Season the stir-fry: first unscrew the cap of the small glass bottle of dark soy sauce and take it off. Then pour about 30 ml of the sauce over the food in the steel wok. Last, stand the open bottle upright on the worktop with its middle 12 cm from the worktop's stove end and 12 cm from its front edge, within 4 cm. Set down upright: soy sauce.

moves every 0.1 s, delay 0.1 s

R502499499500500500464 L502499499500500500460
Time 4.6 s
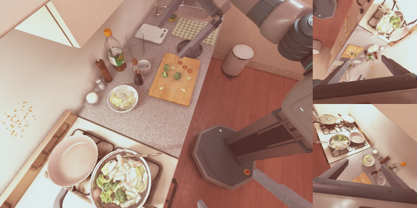C563 R509582346435572476454487588128e565573436 L535586242466567566408490462128e595599147

R501505501499498500500 L501500501499501502460
R499516502498494499500 L499501503497504504460
R497529506497489499500 L497503507494507508469
R496541510495485499500 L496505511492510511500
R498549513493482500500 L494506514490513513500
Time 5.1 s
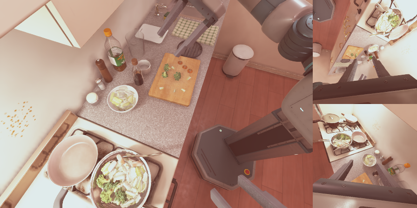C563 R508588346438573471447489584092e574571440 L534587243465567565407484467058e594599148

R501554516491480502500e582479518 L493507515488515514500
R504554518489480504500e572486512 L492507514488515514500
R507551520487482506500e562495508 L492507513488515514500
R509548523486486507500e553504506 L492507513489514514500
R507545526486493509500 L493506513489514513500
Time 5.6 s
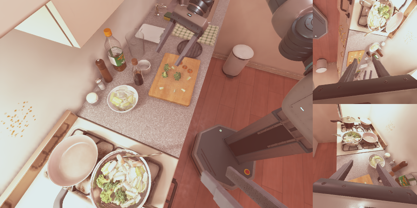C563 R509610353447565446427497568092e605563446 L531590249465570562408463490058e588598152

R504544529486498510500e536521503 L494507513489514513500
R494545532488506510500e524523502 L493507513489514513500
R482547535490513509500e510519502 L493507514489515513500
R474546534494517506500 L492507514489515513500
R471542531497517503500 L493506512489514512500
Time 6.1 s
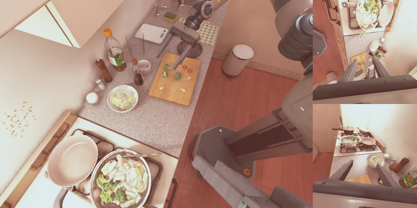C563 R505630366436546439431500573092e619571448 L528593255464573558418446517058e582597158

R471537527499516501500 L494506511490513511500
R469538527500517499500e447470494 L494506511490513511500
R467541529501518498500e440477491 L494506513489515511500
R467542530502518497500 L493506513489515511500
R470540529503516497500 L494505513490514510500
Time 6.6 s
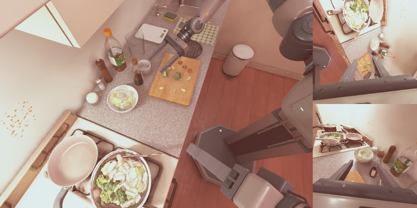C563 R494644376425546453448501585092e605564447 L525596260463575555431439538058e579596161

R476532524503513497500 L495504510492511509500
R482525518503510498500 L497503508494509507500
R489515511502507498500
L501500501498503502500
hold
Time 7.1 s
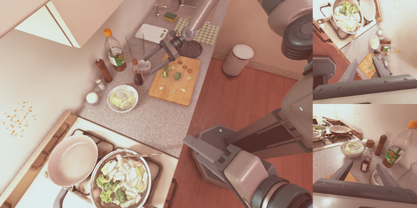C563 R485656385420550466461500592092e590564444 L522598264463577552444436553058e576594165

hold
hold
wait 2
R503498499 L503499499
R503497499
hold
